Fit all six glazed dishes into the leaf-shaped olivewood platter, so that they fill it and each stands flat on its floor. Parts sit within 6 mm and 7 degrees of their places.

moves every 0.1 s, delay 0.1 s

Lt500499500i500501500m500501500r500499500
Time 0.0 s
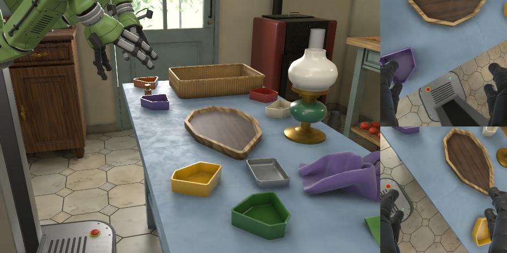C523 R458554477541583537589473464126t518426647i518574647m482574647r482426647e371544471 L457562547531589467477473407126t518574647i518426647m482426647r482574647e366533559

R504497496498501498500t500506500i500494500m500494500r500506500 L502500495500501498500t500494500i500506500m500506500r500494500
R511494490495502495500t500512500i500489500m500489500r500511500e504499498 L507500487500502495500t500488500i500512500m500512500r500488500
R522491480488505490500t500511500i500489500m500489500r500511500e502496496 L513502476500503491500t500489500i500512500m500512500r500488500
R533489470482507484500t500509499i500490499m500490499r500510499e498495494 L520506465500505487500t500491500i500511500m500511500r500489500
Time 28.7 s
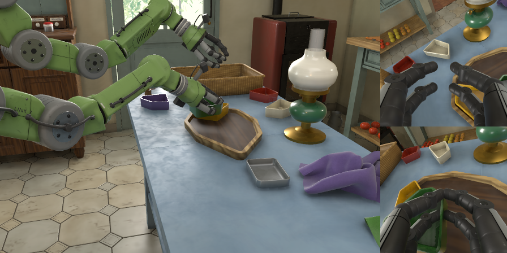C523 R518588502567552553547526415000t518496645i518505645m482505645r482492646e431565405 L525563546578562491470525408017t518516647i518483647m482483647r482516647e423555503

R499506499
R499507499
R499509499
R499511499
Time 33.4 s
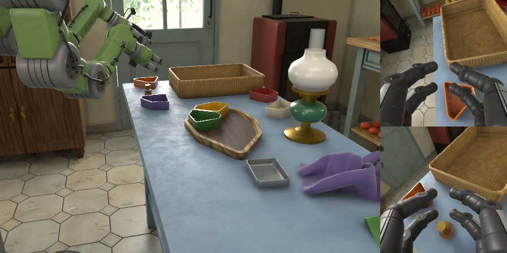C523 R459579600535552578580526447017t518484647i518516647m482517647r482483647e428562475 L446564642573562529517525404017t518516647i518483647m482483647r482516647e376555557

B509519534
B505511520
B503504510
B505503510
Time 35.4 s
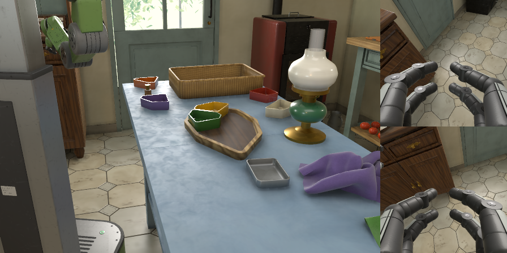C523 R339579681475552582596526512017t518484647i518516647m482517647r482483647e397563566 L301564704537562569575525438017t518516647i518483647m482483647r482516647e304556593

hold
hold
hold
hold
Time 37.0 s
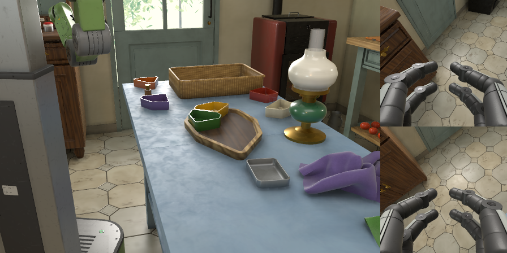C523 R373579668506574567591523466017t518484647i518516647m482517647r482483647e403560563 L300563704536562570575525439017t518516647i518483647m482483647r482516647e303555594

R561506477492527494500
R560507477493527493500
R560507477495527492500
R560508477497526490500
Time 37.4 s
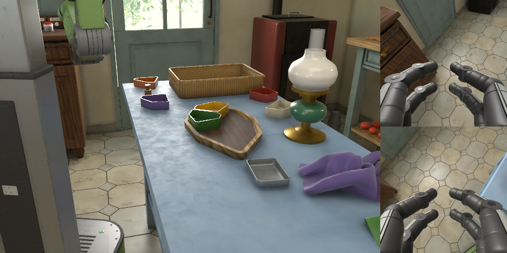C523 R399581658534580550573511432017t518484647i518516647m482517647r482483647e407559561 L300563704536562570575525439017t518516647i518483647m482483647r482516647e303555594

R561510477498526489500
R559511478500525488500
R555513479502523488500
R543512483502518490500
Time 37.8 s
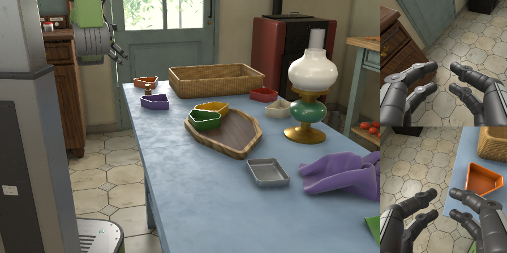C523 R424585649560574531544502410017t518484647i518516647m482517647r482483647e411560559 L300563704536562570575525439017t518516647i518483647m482483647r482516647e303555594

R530509488502512493500
R516505493501506495500
hold
R501500499
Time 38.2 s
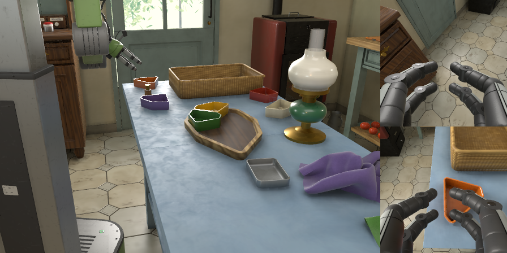C523 R438589643572566521527500404017t518484647i518516647m482517647r482483647e413562557 L300563704536562570575525439017t518516647i518483647m482483647r482516647e303555594

hold
R503501500
R513507502
R523513504
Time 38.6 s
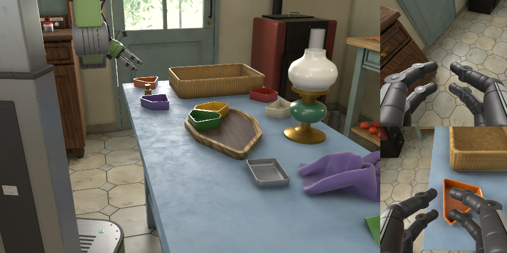C523 R438589643573565520527500404017t518484647i518516647m482517647r482483647e413562557 L300563704536562570575525439017t518516647i518483647m482483647r482516647e303555594

R526517505 L501499499
R523519505500500501500
R516519503
R510517501
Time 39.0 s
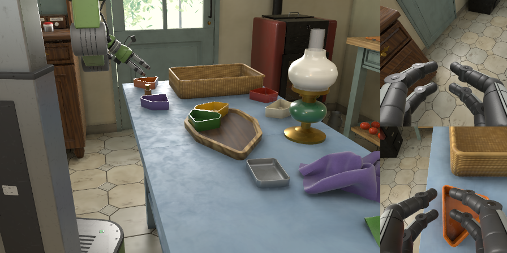C523 R448596646573566520526500404017t518484647i518516647m482517647r482483647e416565558 L300563704536562570575525439017t518516647i518483647m482483647r482516647e303555594

R505514499
R501510499
R500506499
hold
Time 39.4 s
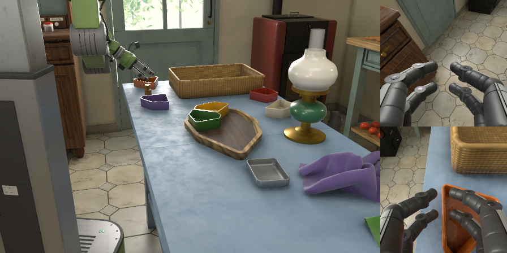C523 R451603647572566520527500404017t518484647i518516647m482517647r482483647e417567558 L300563704536562570575525439017t518516647i518483647m482483647r482516647e303555594

hold
hold
Rt500506500i500495500m500495500r500505500
hold
Rt500506500i500494500m500495500r500506500
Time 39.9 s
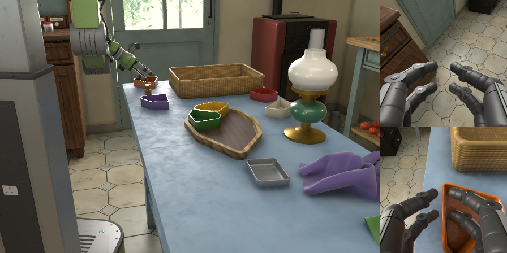C523 R450603647572566520527500404012t518487647i518514647m482515647r482485647e417567558 L300563704536562570575525439017t518516647i518483647m482483647r482516647e303555594

Rt500506500i500494500m500495500r500506500
Rt500506500i500494500m500495500r500506500
Rt500505500i500494500m500495500r500506500
R501496499t500501499i500498499m500499499r500502499
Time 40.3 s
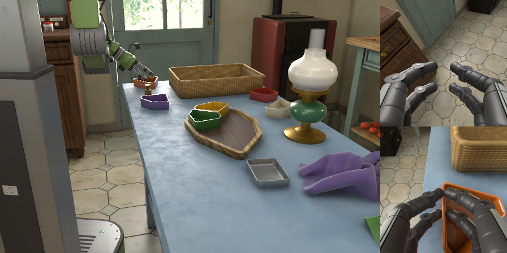C523 R450603647572566520527500404000t518494647i518508647m482510647r482491647e417567558 L300563704536562570575525439017t518516647i518483647m482483647r482516647e303555594

R501492499t500507496i500489494m500489495r500512494
R501484499t500517490i500475485m500475486r500526485
R501476498t500526483i500464474m500463475r500537474
R503467495500502499500t500527482i500462472m500461472r500538472
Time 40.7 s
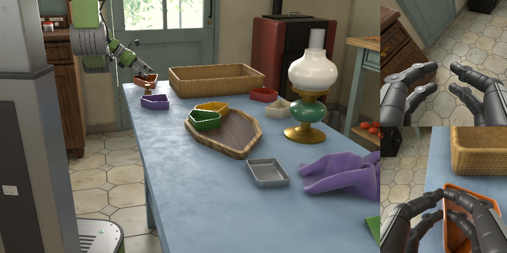C523 R451599647572566520527500404000t518495646i518506646m482509646r482494646e417566558 L300563704536562570575525439017t518516647i518483647m482483647r482516647e303555594

R508460490499504499500t500527482r500537472
R516456482499507500500
R524457471498511500500m500461472
R531462463498515500500
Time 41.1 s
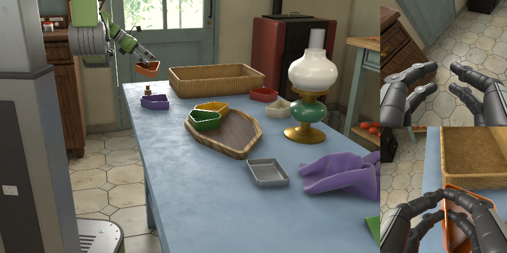C523 R455582641574566515520499402000t518496645i518505645m482509646r482495645e417561558 L300563704536562570575525439017t518516647i518483647m482483647r482516647e303555594

R535468458497517500500
R538474456497518499500
R539479454497518499500
R540483453496519500500e510491495
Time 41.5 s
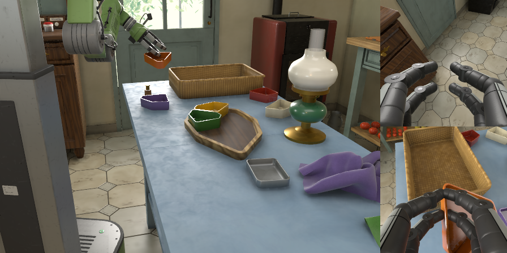C523 R470569623575566495497496400000t518496645i518505645m482509646r482495645e421555554 L300563704536562570575525439017t518516647i518483647m482483647r482516647e303555594

R540486453496519500500e511496498
R541488452497519500500e512498498
R542491451497520500500e513498499
R542493451497520500500
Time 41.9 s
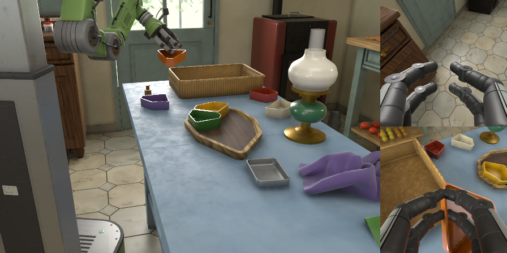C523 R487564603570566473470493405000t518496645i518505645m482509646r482495645e425553551 L300563704536562570575525439017t518516647i518483647m482483647r482516647e303556594

R542496452496519501500
R542498451497519501500
R542500451497519501500
R541503451497519501500
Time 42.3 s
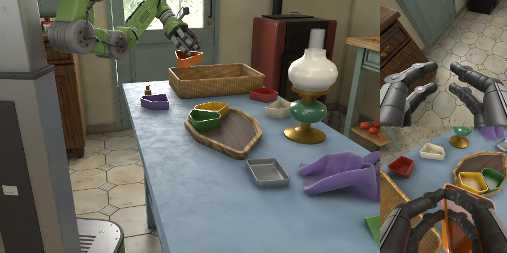C523 R505563582558566452445488417000t518496645i518505645m482509646r482495645e431552551 L300563704536562570575525439017t518516647i518483647m482483647r482516647e303556594

R541505451497519501500
R542509451497518501500
R542512451498518501500
R540516452498518501500
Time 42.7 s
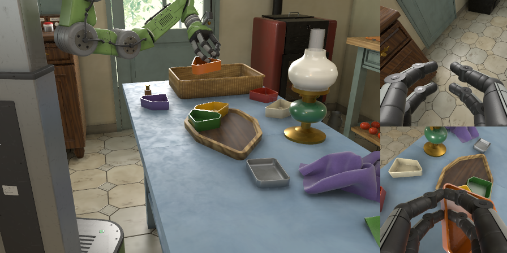C523 R522566561541565436425484436000t518496645i518505645m482509646r482495645e442551552 L300563704536562570575525439017t518516647i518483647m482483647r482516647e303556594

R539520454498517501500
R536527457499515501500
R532534462499513501500
R523535471499510501500
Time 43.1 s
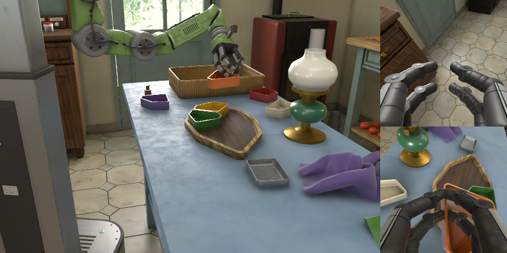C523 R538576543522564426412480457000t518496645i518505645m482509646r482495645e457553552 L300563704536562570575525439017t518516647i518483647m482483647r482516647e303556594

R514530482500506500500
R506520490
hold
hold
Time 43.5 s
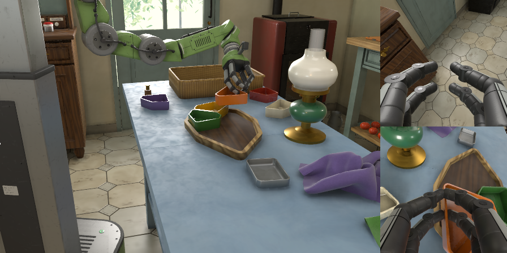C523 R543587536515564424409479464000t518496645i518505645m482509646r482495645e464556551 L301563704536562570575525439017t518516647i518483647m482483647r482516647e303556594

R499499499500500500500
hold
hold
R504501488500499503500
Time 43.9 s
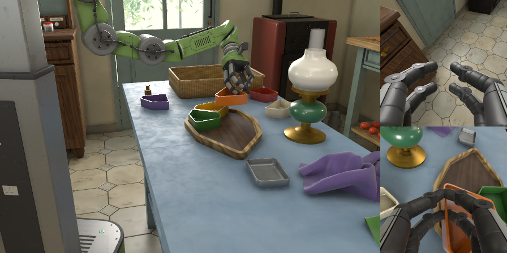C523 R543587536515564424409480464000t518496645i518505645m482509646r482495645e464556551 L300563704536562570575525439017t518516647i518483647m482483647r482516647e303556594

R508503477500498505500
R507505475
R504505480
R501506488
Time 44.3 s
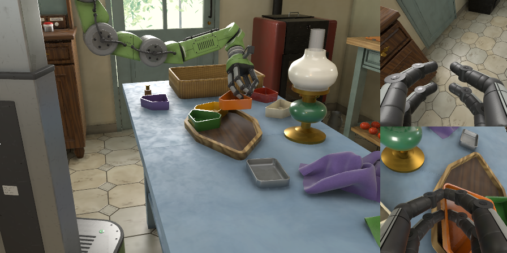C523 R546589528514564425411475463000t518496645i518505645m482509646r482495645e466557548 L301563704536562570575525439017t518516647i518483647m482483647r482516647e303556594

R500507495500500500500
R499510498
R499511499
R499513499
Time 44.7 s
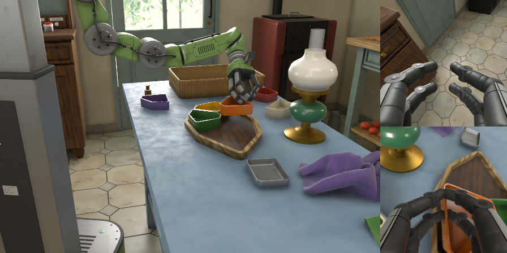C523 R546593526514564425411475463000t518496645i518505645m482509646r482495645e465558547 L300563704536562570575525439017t518516647i518483647m482483647r482516647e303555594

R499513500
R499512501
R499509503
R499507503
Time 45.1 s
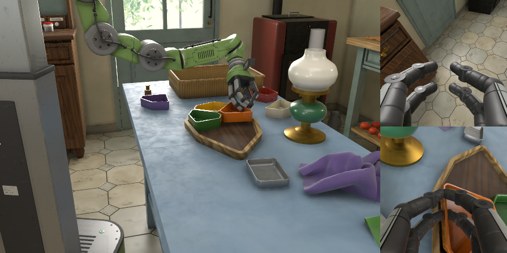C523 R546599526514564425410475463000t518496645i518505645m482509646r482495645e465560547 L301563704536562570575525439017t518516647i518483647m482483647r482516647e303556594

R499504502
hold
hold
R499500499
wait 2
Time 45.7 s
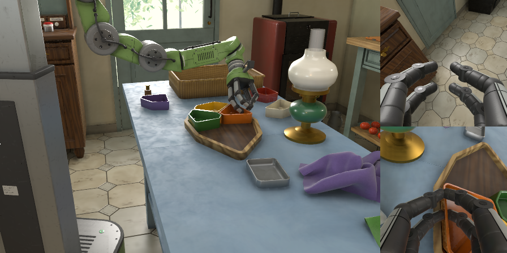C523 R546601527514564425411475463000t518496645i518505645m482509646r482495645e465561547 L300563704536562570575525439017t518516647i518483647m482483647r482516647e303556594

hold
R498500499
hold
R498501500
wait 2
Rt500526483i500463473r500536474
Rt500518489i500473482m500470481r500527483
Rt500501497i500493495m500490494r500506495
Rt500489501i500509501m500506500r500490501
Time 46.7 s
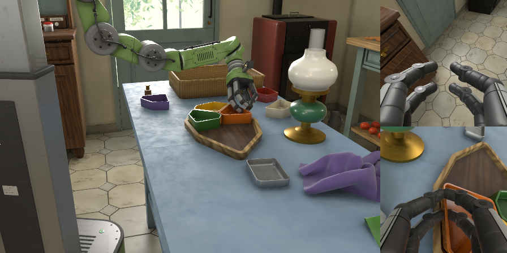C523 R546601527514564425411476463000t518496645i518505646m482509646r482495645e465561547 L300563704536562570575525439017t518516647i518483647m482483647r482516647e303555594

Rt500489501i500511501m500508500r500488501
Rm500508501r500488502
R500500499t500496501i500506501r500488503
Rm500501500r500488503
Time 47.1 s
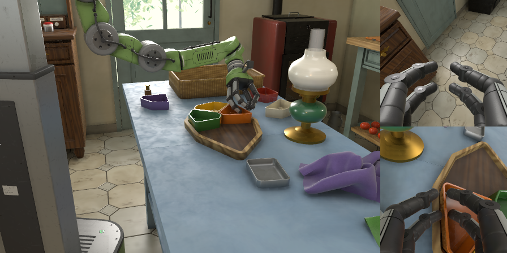C523 R546601527514564425411475463013t518485646i518514646m482516646r482489644e465561547 L300563704536562570575525439017t518516647i518483647m482483647r482516647e303555594

R500500499r500488503
R500496499r500488504
R500491499r500489504
R501483499r500492503
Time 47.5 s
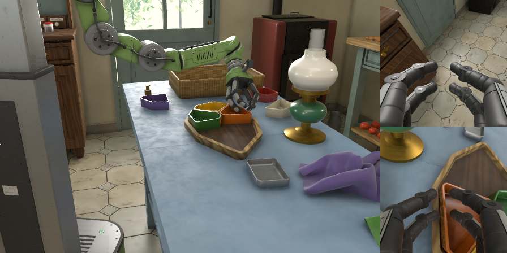C523 R545600527514564425411475463017t518484647i518516646m482517646r482483646e465561547 L300563704536562570575525439017t518516647i518483647m482483647r482516647e303556594

R501477501501500500500r500502500
R504476510504498501500r500507498
R508479521507497502500
R513485535511495503500r500505499
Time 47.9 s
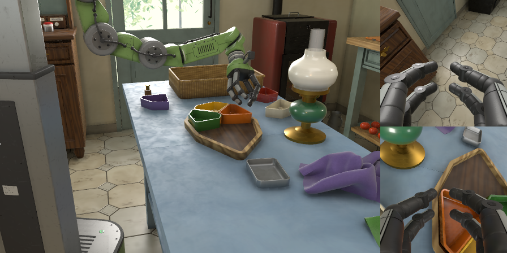C523 R547592529514566427411476461017t518483647i518516646m482517646r482479648e466558548 L300563704536562570575525439017t518516647i518483647m482483647r482516647e303556594

R517491545514492503500
R519496550515491503500
R520500551516490503500
R520501551516490502500
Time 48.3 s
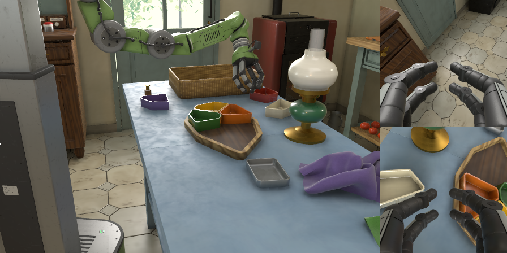C523 R553588547517579441417480448017t518483647i518516646m482517646r482483647e473550554 L300563704536562570575525439017t518516647i518483647m482483647r482516647e303555594

R519503550517490501500
R518506549517490500500
R517508546515490500500
R513508535512492500500
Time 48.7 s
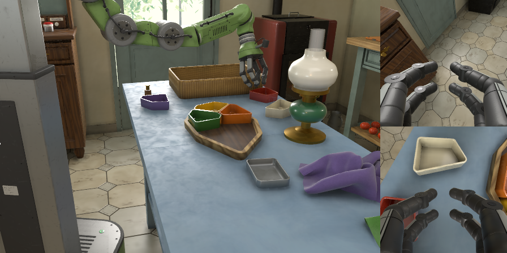C523 R562590570521591463426491434017t518483647i518516646m482517646r482484647e480545560 L301563704536562570575525439017t518516647i518483647m482483647r482516647e303556594

R508508523509495499500
R504505511505497499500
R501501503
hold
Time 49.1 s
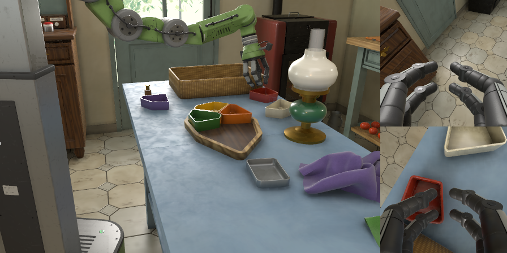C523 R566594582523594476432498427017t518483647i518516646m482517646r482484647e483543562 L301563704536562570575525439017t518516647i518483647m482483647r482516647e303556594

hold
hold
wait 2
R499498499
hold
